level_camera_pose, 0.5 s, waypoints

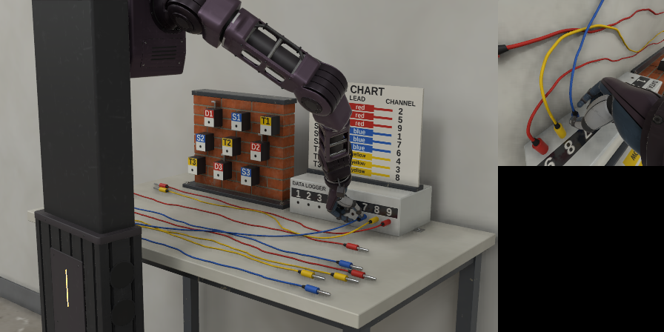R 267 521 1762, 74 64 22, -63 56 54, 11, tips 13 23 105, 13 56 106, 6 37 62, -8 34 55, -18 33 50. Base. Camera 561, 0 22 98, 100 0 0
R567630690574564522437556554011t500500500i500500500m500500500r500500500l500500500 B500500500

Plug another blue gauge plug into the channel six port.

R558623684575563519439554558011i500499500m500500499
